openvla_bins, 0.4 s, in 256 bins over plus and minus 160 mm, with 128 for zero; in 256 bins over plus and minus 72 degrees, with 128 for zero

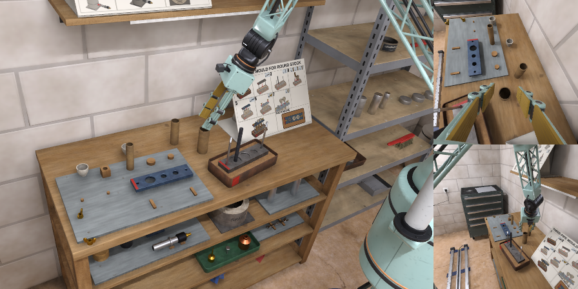R -37 -100 1451, -53 72 44, -18 -61 77, 66. Camera 947, 11 -80 -59

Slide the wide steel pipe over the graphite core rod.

126 136 134 128 128 128 96
